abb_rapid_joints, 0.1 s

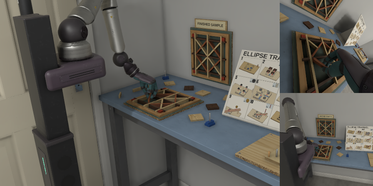R joints -32 63 -14 125 54 -33 16, 419 6 923, 2 -7 -100, 75 -66 6, 2, tips 15 39 124, 24 56 125, 6 55 125, -10 42 56, -22 42 51. Torso joints 888. Base. Camera -475 -1225 1508, 53 78 -35, 81 -59 -8
MoveAbsJ [-32.4,62.9,-13.8,124.6,53.5,-32.9,16.3], vmax, fine, tool0;
g_MoveTo 1.6;
Set_thumb [14.7,38.7,124.3];
Set_index [23.6,55.7,125.1];
Set_middle [5.9,55.0,125.2];
Set_ring [-9.7,42.1,56.0];
Set_little [-21.8,41.7,50.8];
Set_torso [887.5];
Set_base [0.0,0.0,0.0];

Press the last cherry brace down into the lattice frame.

MoveAbsJ [-29.1,63.3,-11.6,125.6,47.3,-36.5,21.6], vmax, fine, tool0;
g_MoveTo 0.0;
Set_thumb [16.3,53.9,119.0];
Set_index [21.7,48.6,122.5];
Set_middle [5.5,47.3,121.5];
Set_ring [-9.8,42.3,55.8];
Set_little [-21.5,41.7,50.7];
